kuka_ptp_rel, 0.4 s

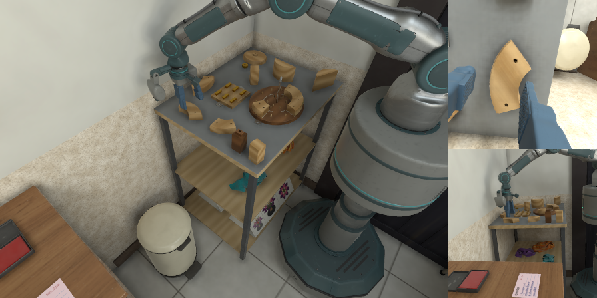R joints -37 66 57 -1 56 35, 608 437 56, 0 -1 -100, -5 100 -1, 61. Torso joints 251. Base. Camera -133 792 705, 54 -39 -75, -59 -81 0

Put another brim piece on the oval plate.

PTP_REL {A1 -0.01, A2 0.39, A3 -0.51, A4 0.00, A5 0.13, A6 0.01}
